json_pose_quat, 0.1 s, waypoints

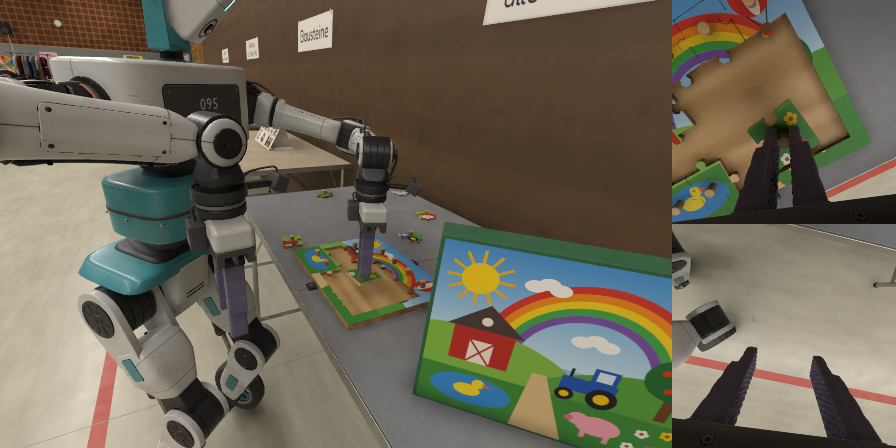R 354 -223 128, 0 0 -100, 79 -62 0, 58. L 470 73 75, -1 0 -100, 44 -90 0, 11. Base. Camera 639 -542 458, -33 85 -40, 92 38 4
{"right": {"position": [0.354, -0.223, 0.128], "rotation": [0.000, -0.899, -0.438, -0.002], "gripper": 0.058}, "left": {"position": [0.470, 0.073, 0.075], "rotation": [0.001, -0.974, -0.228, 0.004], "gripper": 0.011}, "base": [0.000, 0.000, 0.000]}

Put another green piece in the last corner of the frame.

{"right": {"rotation": [0.004, -0.898, -0.441, -0.002]}, "left": {"position": [0.477, 0.027, 0.059], "rotation": [-0.003, -0.983, -0.182, 0.001], "gripper": 0.000}}
